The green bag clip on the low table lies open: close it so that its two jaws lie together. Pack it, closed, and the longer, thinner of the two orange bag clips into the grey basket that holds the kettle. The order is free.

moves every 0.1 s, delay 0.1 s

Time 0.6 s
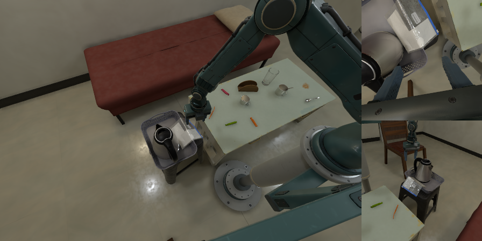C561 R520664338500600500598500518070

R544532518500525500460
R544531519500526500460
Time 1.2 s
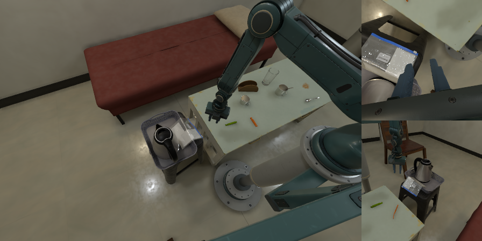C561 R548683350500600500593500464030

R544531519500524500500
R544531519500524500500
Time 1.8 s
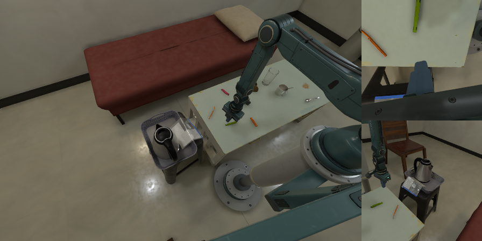C561 R575704361500600499560500420000

R530536502500522500500
R522531496500517500500
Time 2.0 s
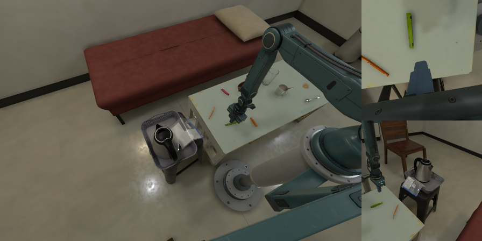C561 R583712363500600500545500411000

R513521494500511499500
R505510497
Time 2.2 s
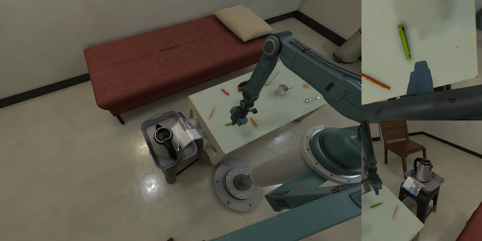C561 R587718362500600500535500406000

R500502500
hold
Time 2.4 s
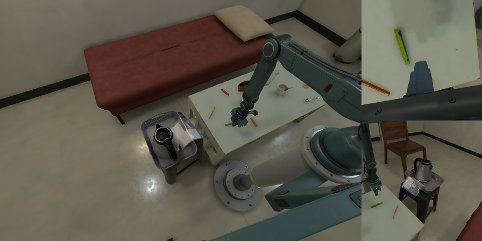C561 R587719361500600500532500405000

hold
R507506512500501500500
R515514524500502500500
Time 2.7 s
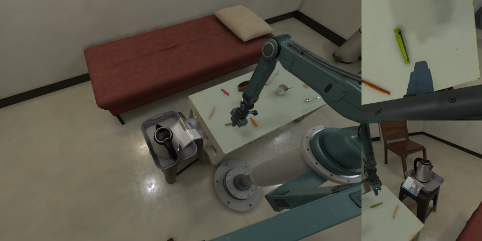C561 R587719361500600500532500405000

R519521529500502500500
R517524527
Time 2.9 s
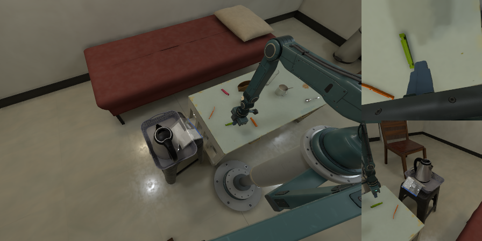C561 R590722366500600500531500405000

R512524519501501500500
R506520510
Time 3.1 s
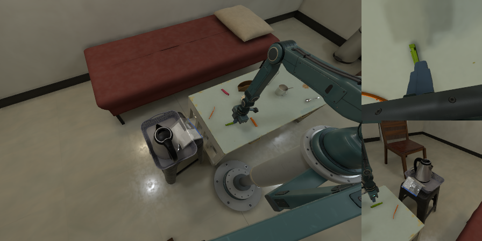C561 R594727372500600499530499405000

R502516503
R501513501500500500500
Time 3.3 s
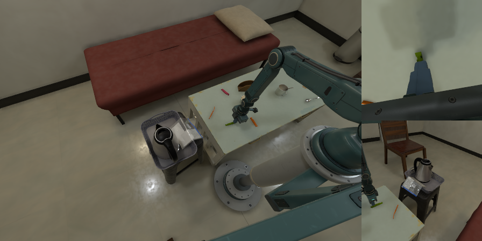C561 R595731374500600500530500404000

R500511499
R500513499
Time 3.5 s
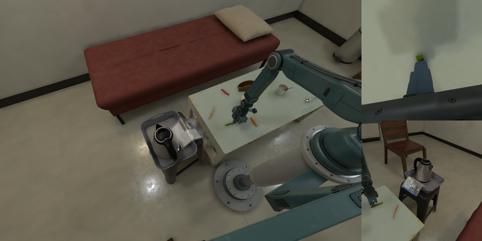C561 R595734375500600500530500404000

hold
R500500500500500500510
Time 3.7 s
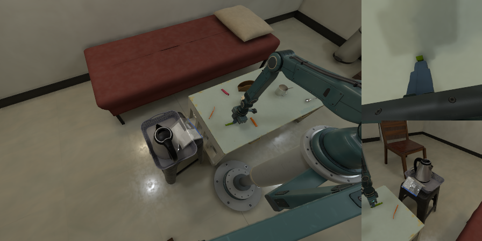C561 R595734375500600500530500405000

R500500500500500500505
hold
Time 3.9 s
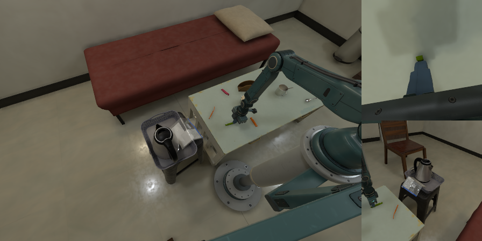C561 R595734375500600499530500405000

hold
hold
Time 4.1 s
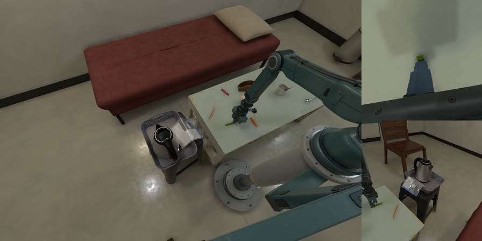C561 R595734375500600500530500405000

R500493499500500500527
R499486499500500501500
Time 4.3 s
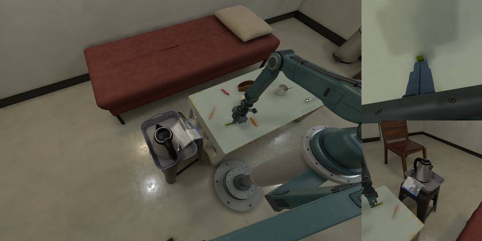C561 R595734375500600500530500405000

R495487499498500508500
R490494498496500516500
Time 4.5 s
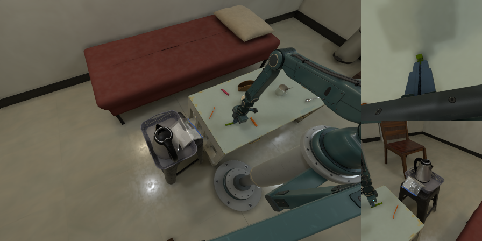C561 R595731374499600500530500405012

R488499496494500520500
R488501496494500519500
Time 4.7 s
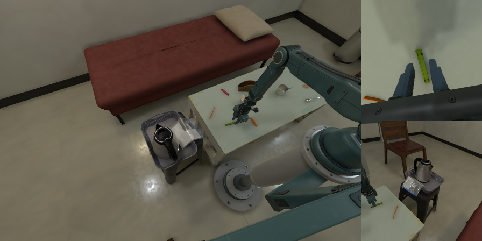C561 R593730374489599497530500404027

R492506497496500512500
R496512499499500505500
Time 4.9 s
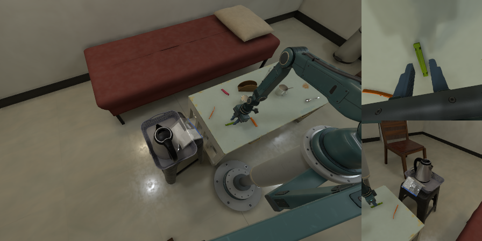C561 R591730373475596492530500405027

R498514499
R499511500
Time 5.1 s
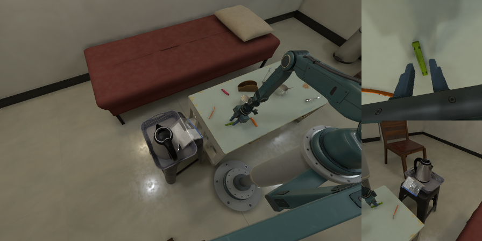C561 R590732373471595491530500405027

R499506500
R500502500
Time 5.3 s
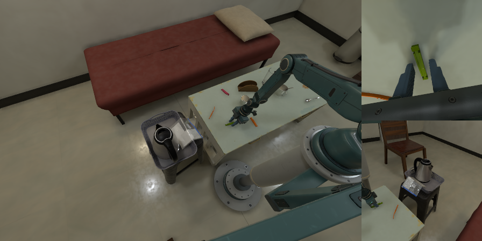C561 R589735373471595491530500405027

hold
hold
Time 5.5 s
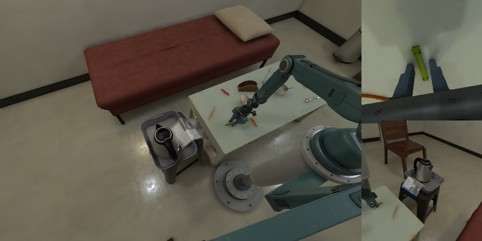C561 R589735373471595491530500405027

R500500500500500500473
hold
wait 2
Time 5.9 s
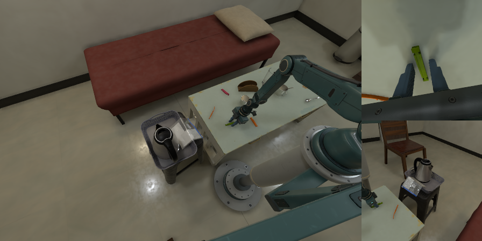C561 R589735373471595491530500405027

hold
hold
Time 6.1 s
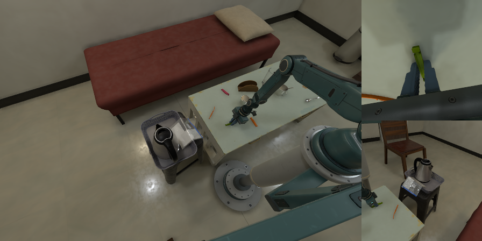C561 R589735373471595491530500405010

R500492499
R501478497
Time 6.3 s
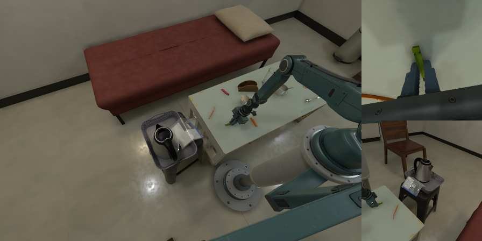C561 R589735373471595491530500405010

R501463495501501500500
R501453494502502501500
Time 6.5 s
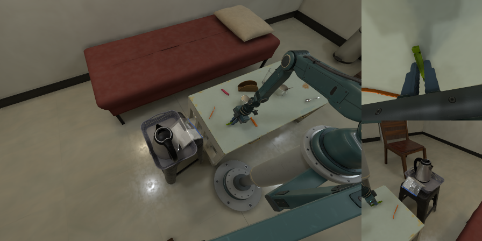C561 R590729372471595492529501404010

R492451493502502501500
R479454494502502502500
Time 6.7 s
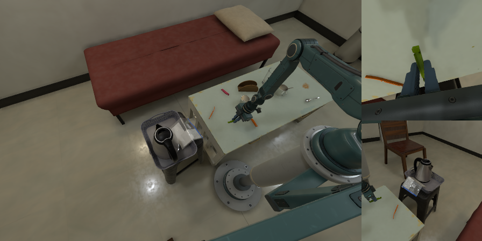C561 R590719371470595494528503404010

R465464494502502502500
R454476496503502502500
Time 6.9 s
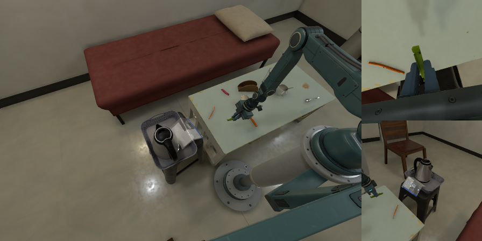C561 R584710369469595496526505404010

R447485497503502501500
R445489498502502501500
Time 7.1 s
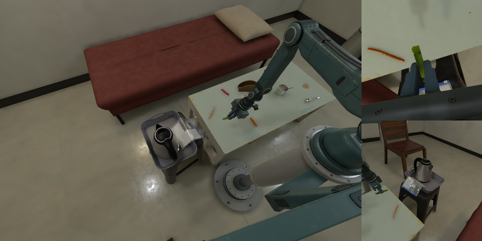C561 R574706368468595499525507403010

R445491498502502502500
R444492498502502502500
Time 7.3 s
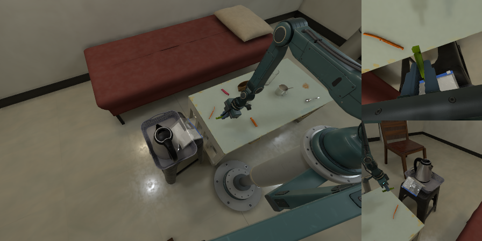C561 R563704368467595500523508403010

R444492498503502502500
R445491498503502502500
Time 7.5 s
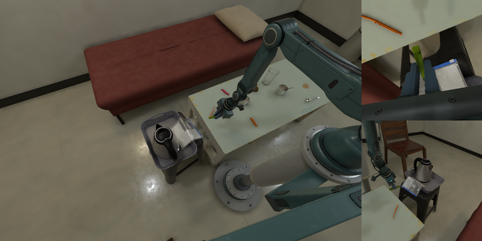C561 R551702367466594502522510403010

R445491498
R445492498502502501500
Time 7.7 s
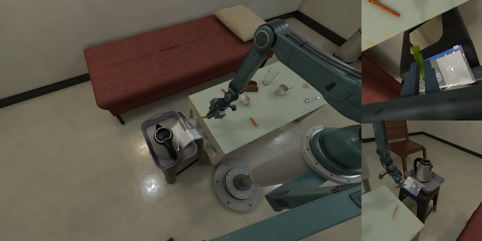C561 R540700367465594505520512403010

R445492498503502501500
R445491498503502502500
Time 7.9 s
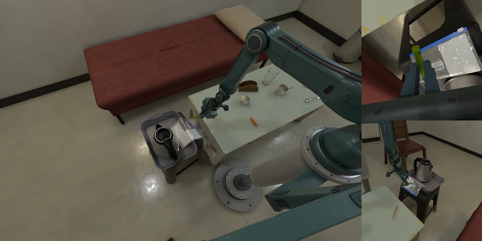C561 R528699366465593506519514403010

R445491498502502502500
R445491498502502502500
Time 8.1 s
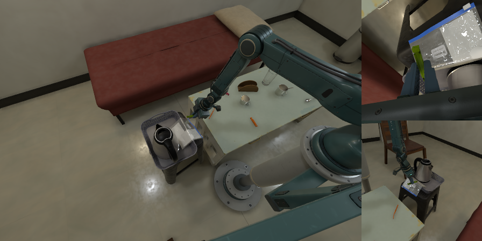C561 R517697366463593509518516403010

R445492498503502502500
R445493499503502502500
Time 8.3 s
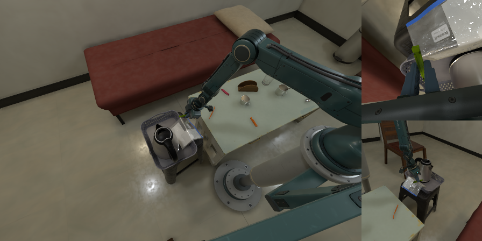C561 R505695365462592510516517403010

R446498500503502502500
R449505504503502502500
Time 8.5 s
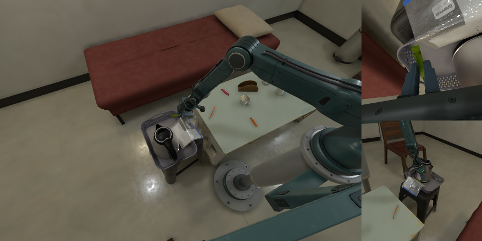C561 R494694365462591513514520403010

R458514507
R471520509502501502500
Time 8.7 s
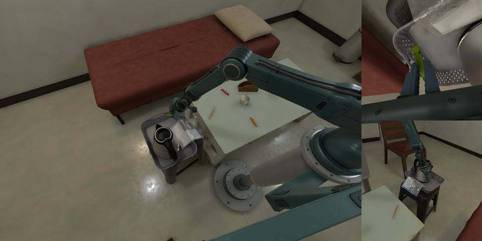C561 R483695366461591515513522403010

R485518508
R494510505
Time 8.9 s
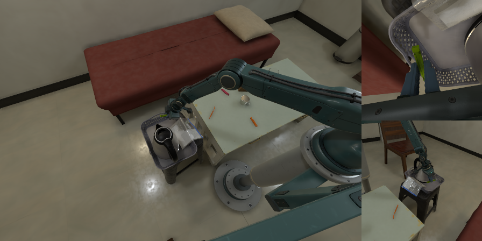C561 R478700368460590516512523403010

hold
hold
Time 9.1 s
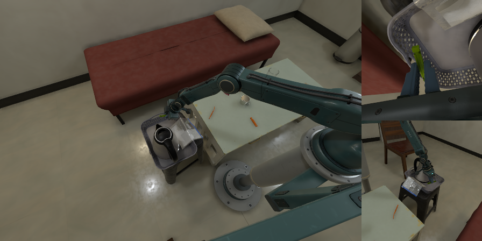C561 R477701368460590517512523403010

hold
R500511500
R500523499
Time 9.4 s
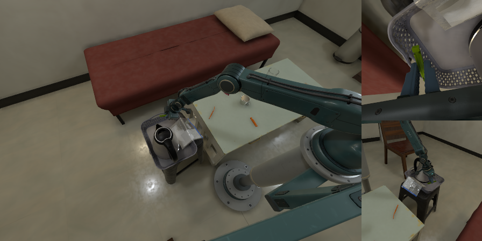C561 R478701368460590517512523403010

R500533499
R499535500
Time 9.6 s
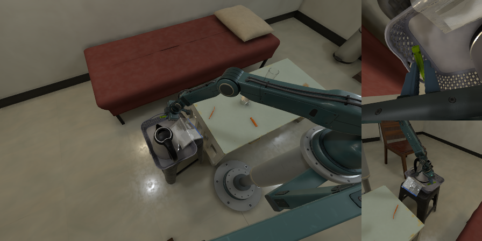C561 R478705368460590517512523403010

R499533500
R499528500
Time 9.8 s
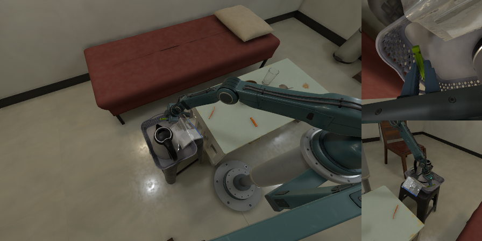C561 R477713368460590516512523403010

R499521500
R500515500
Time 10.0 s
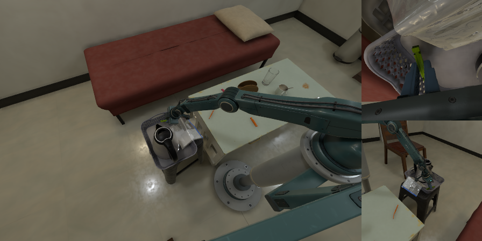C561 R477719368460590516512523403010

R500508500
hold
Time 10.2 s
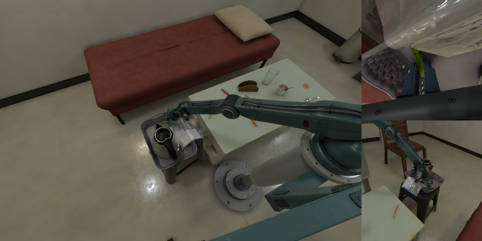C561 R477722368460590517512523403010

hold
R501504499500500501512
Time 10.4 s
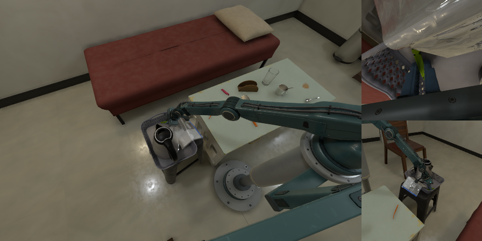C561 R477722368460590517512523403010

hold
hold
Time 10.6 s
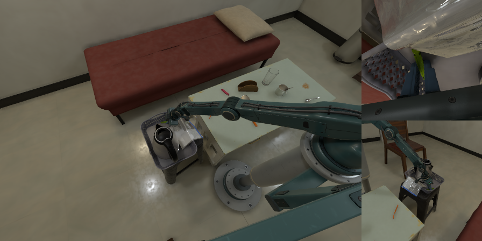C561 R477722368460590517512523403010

hold
R502503497
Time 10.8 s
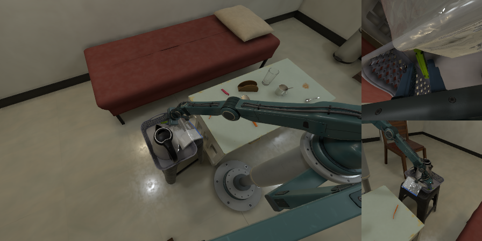C561 R477722369459590517512523403022

R502496498
R502487498
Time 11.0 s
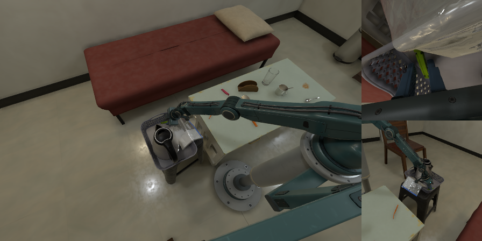C561 R477722369459590517512523403022

R500479499
R502474501501499499500
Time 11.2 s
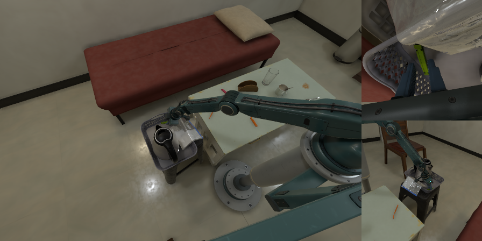C561 R477718368459590517512523403022

R510469502502497496500
R516465504503495494500
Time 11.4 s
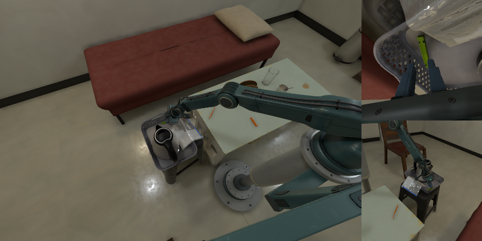C561 R478713368460590517513524404022

R525470507505492491500
R535480510507490488500
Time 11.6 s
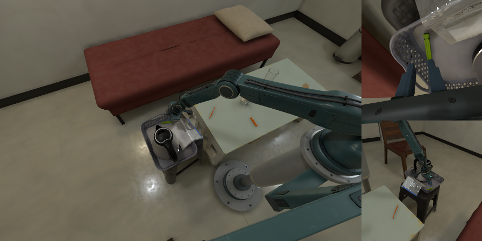C561 R482706369464591518518526405022

R545485512507488486500
R551485514507487486500
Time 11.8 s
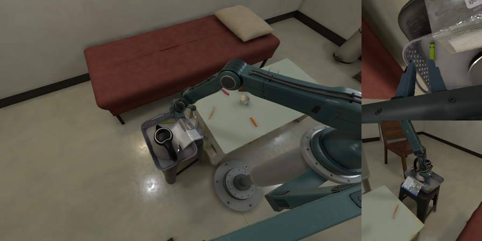C561 R490702371470593521528529409022

R555484514507487486500
R556484514506487486500
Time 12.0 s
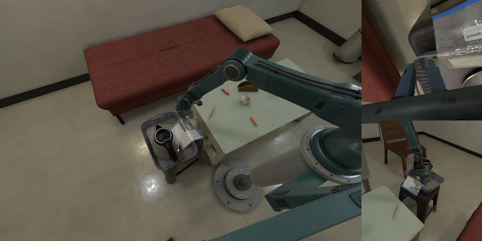C561 R501699374478595523540530413022

R556485515505487485500
R555488515505488485500
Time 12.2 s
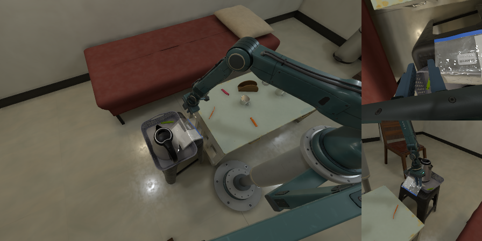C561 R513695378485596525551529419022

R552497514505488485500
R547506512504487485500
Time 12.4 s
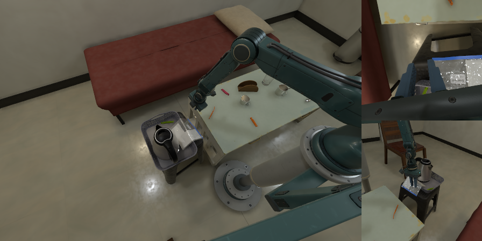C561 R524693381492596528560527425022

R543518511503487484500
R538529510503487484500
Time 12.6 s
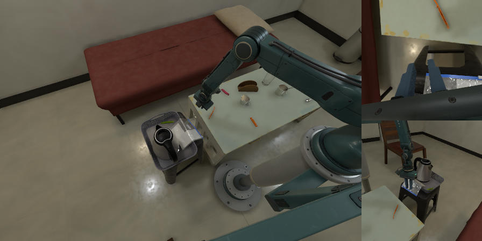C561 R533695383500595530570521432022

R533539508502488484500
R530544507502488485500
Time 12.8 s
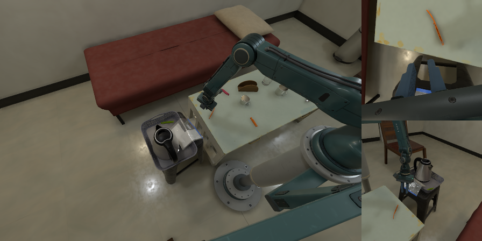C561 R541702385508594532578514439022

R524541506501489487500
R519533505501492490500
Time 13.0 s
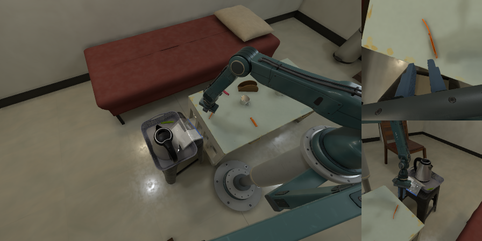C561 R547711387515593534584506446022

R510519503501495494500
R504508501
